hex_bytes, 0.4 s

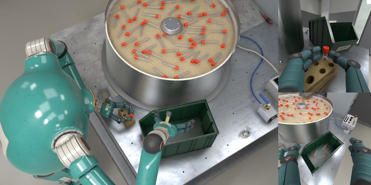R 205 1417 695, 42 57 70, 90 -15 -41, 126, tips 0 -75 146, 12 74 147, -12 74 147. L 31 1750 872, 96 4 -28, -28 -3 -96, 21, tips 0 19 145, 12 -19 147, -12 -18 147. Base. Camera 2522, 4 87 50, 100 -4 0

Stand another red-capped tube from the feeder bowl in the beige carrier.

8008008008008008000008008008008008008008008008008B2802781800800800D3E800800800800800800800800800800800800
